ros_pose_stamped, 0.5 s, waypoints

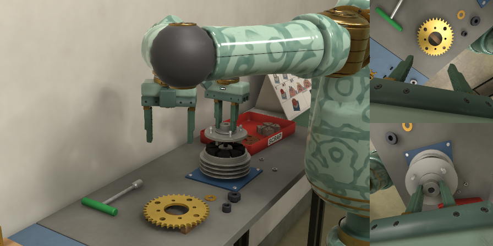R 388 5 988, -1 0 -100, 100 1 -1, 33. L 360 305 1051, 0 0 -100, -87 -50 0, 75. Base. Camera -196 1081 1402, 53 -79 -32, -83 -56 0
right_pose: {position: {x: 0.3884, y: 0.0051, z: 0.9878}, orientation: {x: -0.704, y: -0.710, z: 0.001, w: 0.003}}
right_gripper: {position: 0.0335}
left_pose: {position: {x: 0.3598, y: 0.3049, z: 1.0513}, orientation: {x: 0.865, y: -0.502, z: -0.001, w: 0.001}}
left_gripper: {position: 0.0755}
base: {forward: 0.0000, left: 0.0000, turn_left: 0.000}

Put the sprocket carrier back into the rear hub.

right_pose: {position: {x: 0.3886, y: 0.0054, z: 0.9763}, orientation: {x: -0.704, y: -0.710, z: 0.000, w: 0.003}}
right_gripper: {position: 0.0000}
